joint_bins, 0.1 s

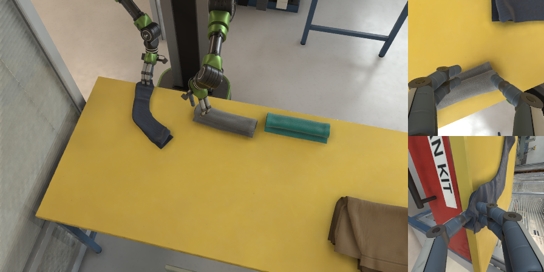R joints -61 -24 78 -24 -47 77, 306 -101 808, 87 0 -50, 50 0 87, 3, tips 0 -12 146, 12 8 147, -12 8 147. L joints 5 1 89 30 -106 48, 473 199 933, 21 0 -98, -60 -79 -13, 49, tips 0 33 145, 12 -33 146, -12 -33 146. Torso joints 828. Base. Camera 1317 472 2328, -45 -14 -88, -23 97 -3

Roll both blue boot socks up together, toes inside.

128 128 129 128 128 128 0 128 132 126 128 127 127 128 128 127 128 128 128 128 128 128 99 128 128 128 128 128 128 128 128 128 128 128 128 128
